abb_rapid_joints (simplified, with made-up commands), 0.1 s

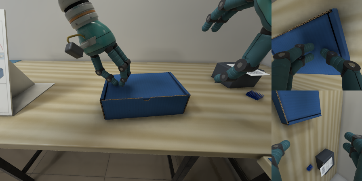R joints 70 68 -59 144 43 -90 90, 434 -174 990, 67 3 -74, 74 -2 67, 108, tips 0 -63 146, 12 62 147, -12 61 147. L joints 91 52 -86 99 100 -55 -49, 468 50 898, 1 -38 -93, 35 87 -35, 12, tips 0 16 147, 12 -13 146, -12 -13 146. Torso joints 476. Base. Head 0 34. Camera 196 0 1047, 82 0 -57, 0 -100 0
T_ROB_R: MoveAbsJ [70.3,67.5,-58.7,143.7,42.7,-90.2,90.0], v10, fine, tool0;
T_ROB_R: g_MoveTo 107.9;
T_ROB_R: Set_thumb [0.0,-63.2,145.6];
T_ROB_R: Set_index [11.5,62.2,147.1];
T_ROB_R: Set_middle [-11.5,61.5,146.7];
T_ROB_L: MoveAbsJ [91.1,52.2,-86.0,99.2,100.0,-54.6,-48.8], v10, fine, tool0;
T_ROB_L: g_MoveTo 11.8;
T_ROB_L: Set_thumb [0.0,16.1,147.1];
T_ROB_L: Set_index [11.5,-13.0,146.3];
T_ROB_L: Set_middle [-11.5,-12.5,146.2];
Set_torso [476.1];
Set_base [0.0,0.0,0.0];
Set_head [0.1,34.4];

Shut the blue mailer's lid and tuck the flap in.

T_ROB_R: MoveAbsJ [66.9,72.1,-56.4,144.0,41.7,-85.9,86.8], v200, fine, tool0;
T_ROB_R: g_MoveTo 91.6;
T_ROB_R: Set_thumb [0.0,-56.7,145.6];
T_ROB_R: Set_index [11.5,51.2,147.1];
T_ROB_R: Set_middle [-11.5,49.6,146.7];
T_ROB_L: MoveAbsJ [93.3,52.9,-84.8,99.2,102.0,-58.1,-49.9], v150, fine, tool0;
T_ROB_L: g_MoveTo 18.5;
T_ROB_L: Set_thumb [0.0,21.6,148.7];
T_ROB_L: Set_index [11.5,-13.1,146.5];
T_ROB_L: Set_middle [-11.5,-12.9,146.3];
Set_base [0.0,-0.1,0.0];
Set_head [0.2,34.4];
